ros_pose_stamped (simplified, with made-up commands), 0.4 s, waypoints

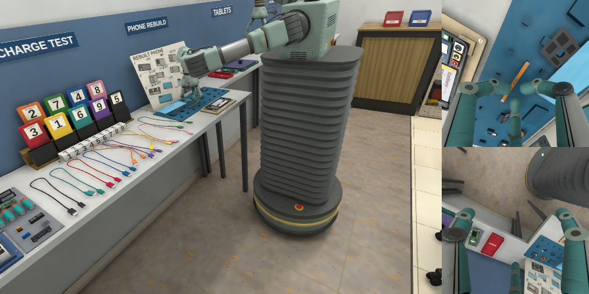R 380 -246 1082, 0 0 -100, 0 100 0, 142, tips 0 -82 147, 71 41 147, -71 41 147. L 531 268 829, 0 0 -100, 50 87 0, 17, tips 0 17 133, 14 -8 132, -14 -8 132. Base. Camera -298 1200 1310, 49 -68 -54, -84 -54 -8
right_pose: {position: {x: 0.3796, y: -0.2465, z: 1.0816}, orientation: {x: 0.000, y: -1.000, z: 0.000, w: 0.001}}
right_gripper: {position: 0.1421}
right_thumb: {thumb_x: 0.0000, thumb_y: -0.0818, thumb_z: 0.1467}
right_index: {index_x: 0.0707, index_y: 0.0408, index_z: 0.1467}
right_middle: {middle_x: -0.0707, middle_y: 0.0408, middle_z: 0.1467}
left_pose: {position: {x: 0.5313, y: 0.2679, z: 0.8293}, orientation: {x: -0.258, y: -0.966, z: 0.000, w: 0.001}}
left_gripper: {position: 0.0174}
left_thumb: {thumb_x: 0.0000, thumb_y: 0.0173, thumb_z: 0.1328}
left_index: {index_x: 0.0144, index_y: -0.0081, index_z: 0.1321}
left_middle: {middle_x: -0.0141, middle_y: -0.0081, middle_z: 0.1324}
base: {forward: 0.0000, left: 0.0000, turn_left: 0.000}

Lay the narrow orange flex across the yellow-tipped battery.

right_pose: {position: {x: 0.3799, y: -0.2464, z: 1.0814}, orientation: {x: 0.000, y: -1.000, z: 0.000, w: 0.001}}
left_pose: {position: {x: 0.5310, y: 0.2666, z: 0.8150}, orientation: {x: -0.258, y: -0.966, z: 0.000, w: 0.001}}
left_gripper: {position: 0.0183}
left_thumb: {thumb_x: 0.0000, thumb_y: 0.0171, thumb_z: 0.1331}
left_index: {index_x: 0.0154, index_y: -0.0085, index_z: 0.1325}
left_middle: {middle_x: -0.0149, middle_y: -0.0083, middle_z: 0.1327}
base: {forward: 0.0000, left: 0.0001, turn_left: 0.000}
